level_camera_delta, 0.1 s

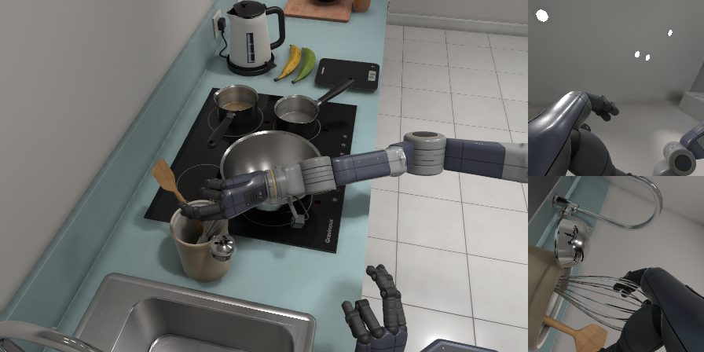R -144 656 551, -88 24 42, -47 -22 -86, 85, tips 15 -3 125, 23 97 125, 6 97 125, -10 40 66, -21 39 60. L 137 608 311, -27 -1 96, -33 94 -9, 85, tips 15 3 124, 24 -97 125, 6 -97 125, -10 -40 66, -21 -39 60. Camera 891, -2 74 68, 100 2 0

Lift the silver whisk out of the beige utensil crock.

R501500499500500500499t500500499i500500500m500500500l500500500 L500500500500500500501t500500500i500500500m500500500r500500500l500500500
